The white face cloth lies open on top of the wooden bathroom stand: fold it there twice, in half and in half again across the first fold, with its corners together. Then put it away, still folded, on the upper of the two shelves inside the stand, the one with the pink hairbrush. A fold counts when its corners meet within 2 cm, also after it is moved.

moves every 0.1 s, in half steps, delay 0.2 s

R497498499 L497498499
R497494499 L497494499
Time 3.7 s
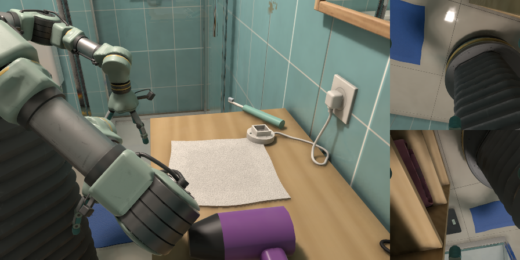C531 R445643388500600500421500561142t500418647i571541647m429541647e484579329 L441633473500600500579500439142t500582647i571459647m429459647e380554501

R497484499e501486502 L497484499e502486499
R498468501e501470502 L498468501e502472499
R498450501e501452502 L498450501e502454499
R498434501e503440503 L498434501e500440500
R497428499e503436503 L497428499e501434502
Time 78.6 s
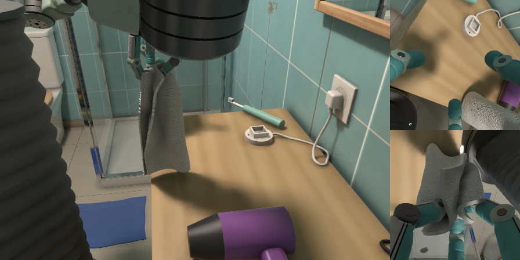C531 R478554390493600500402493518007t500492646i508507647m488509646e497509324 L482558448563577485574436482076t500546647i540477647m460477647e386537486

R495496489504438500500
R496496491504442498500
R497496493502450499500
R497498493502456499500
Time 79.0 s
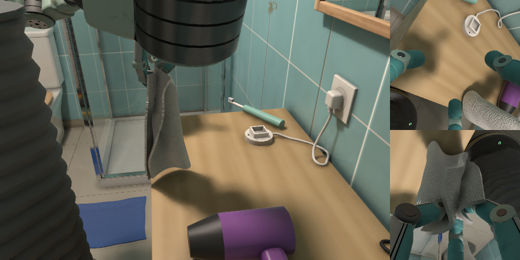C531 R478554389493600500402493483007t500492646i508508647m487509646e496510322 L482558448563577485574436482076t500546647i540477647m460477647e386537486

R498498494502464499500
R498498494502472499500
R498496496502482499500
R497496497500490500500
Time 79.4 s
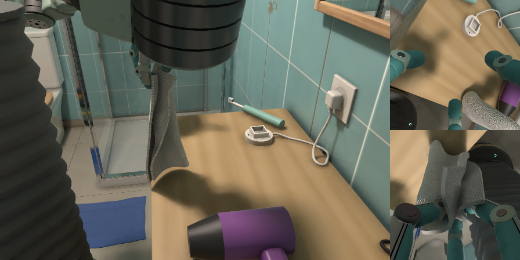C531 R478554388493600499407493463007t500492646i507508647m486508646e496510322 L482558448563577485574436482076t500546647i540477647m460477647e386537486

hold
hold
hold
hold
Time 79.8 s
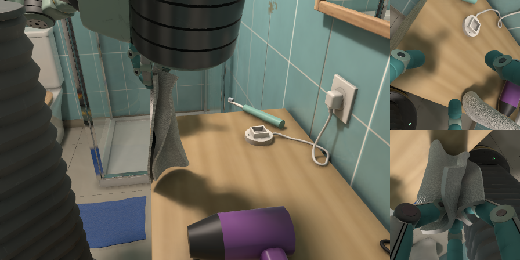C531 R478554388493600499409493459007t500492646i507508646m486508646e496510321 L482558448563577485574436482076t500546647i540477647m460477647e386537486

hold
hold
hold
hold
hold
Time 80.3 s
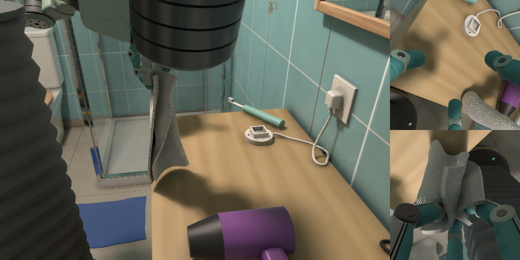C531 R478554388493600499409493459007t500492646i507508646m486508646e496510321 L482558448563577485574436482076t500546647i540477647m460477647e386537486

R497498499500498500500
R498498501502488499500
R498498501502474499500e498518505
R498498501504456500500
R496498500504440500500
R497498499504424500500e499514507
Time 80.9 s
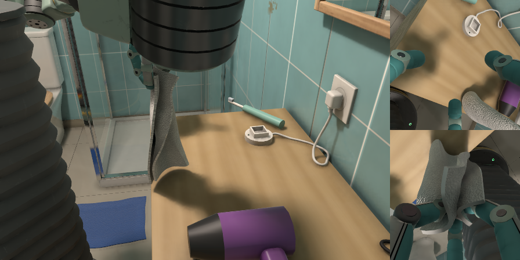C531 R478554388493600499412494452007t500492646i507508646m486508646e495512322 L482558448563577485574436482076t500546647i540477647m460477647e386537486

R496498500504412500500
R497496499506402499500e501504502
R496496500507398501500e501502502
R497496499507396501500i466475462
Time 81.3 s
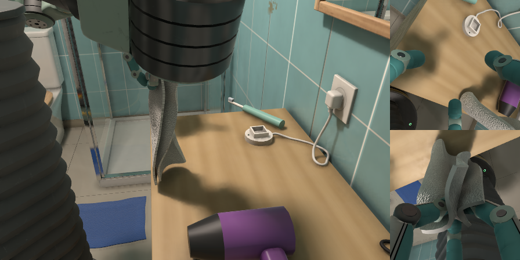C531 R478554388493600499437495422007t500492646i506508646m485507646e495514322 L482558448563577485574436482076t500546647i540477647m460477647e386537486

R497498499506398499500e501502502
R497498499506406499500
R497498499506416499500e499504498
R496496500504430500500e501502502
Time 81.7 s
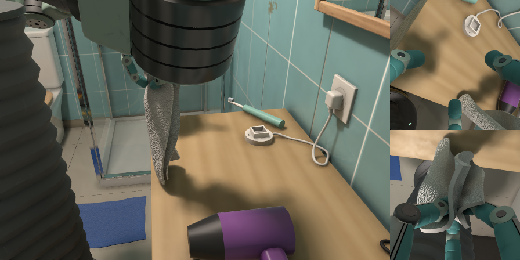C531 R478554388493600499487498401007t500492646i505509646m484505646e495514322 L482558448563577485574436482076t500546647i540477647m460477647e386537486

R496496500504448500500e501492497
R497496499502478499500
R497496499500508500500
R497496499497536499500
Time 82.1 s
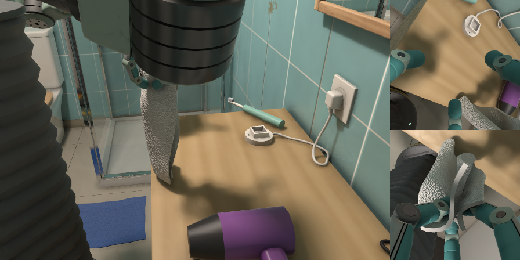C531 R478554388493600499524501403007t500492646i504509646m483504646e495513322 L482558448563577485574436482076t500546647i540477647m460477647e386537486

R496498500496558500500
R496498502496576500500
R496498502495590498500
R497496499495600498500
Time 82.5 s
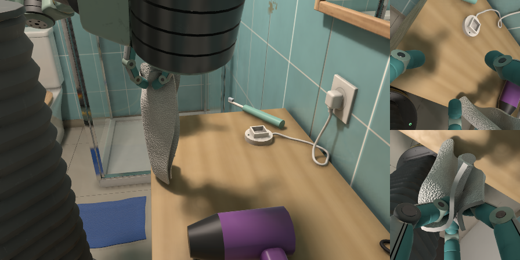C531 R478554388493600499505499400007t500492646i505509646m484505646e496510321 L482558448563577485574436482076t500546647i540477647m460477647e386537486

R497496499493604499500
R497496499493606499500
R497496499493604499500
R497496499493596499500
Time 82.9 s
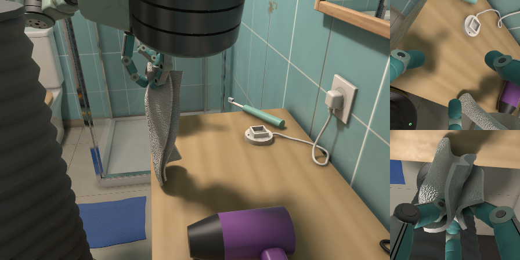C531 R478554388493600499455496411007t500492646i505509646m485506646e496506320 L482558448563577485574436482076t500546647i540477647m460477647e386537486

R497496499495586498500
R496498500496572500500
R496498500497556499500
R496498500497536499500
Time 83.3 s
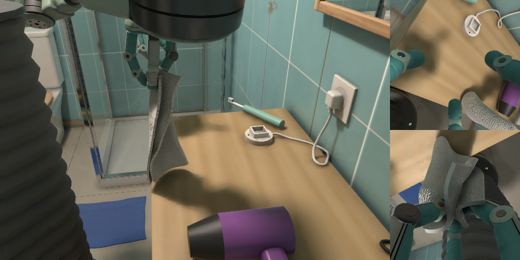C531 R479554388493600499417494444007t500492646i506508646m486508646e496504320 L482558448563577485574436482076t500546647i540477647m460477647e386537486

hold
hold
hold
hold
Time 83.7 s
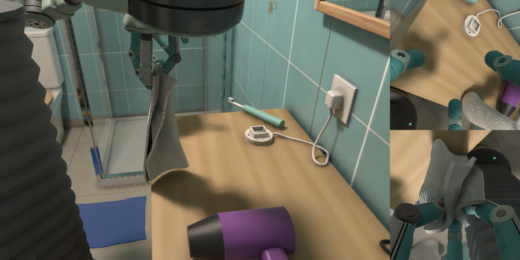C531 R478554388493600499408494461007t500492646i507508646m486508646e496503320 L482558448563577485574436482076t500546647i540477647m460477647e386537486

hold
hold
hold
hold
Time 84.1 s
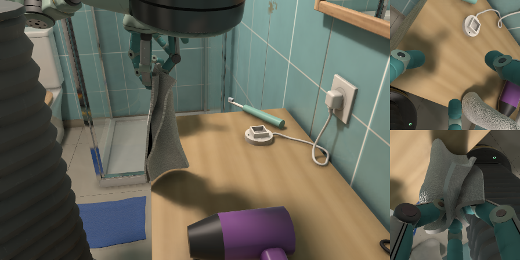C531 R478554388493600499408493462007t500492646i507508646m486508646e496503320 L482558448563577485574436482076t500546647i540477647m460477647e386537486

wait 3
R502496504500512500500
R507496506499524498500
R514496512497542499500
R519496514497556497500
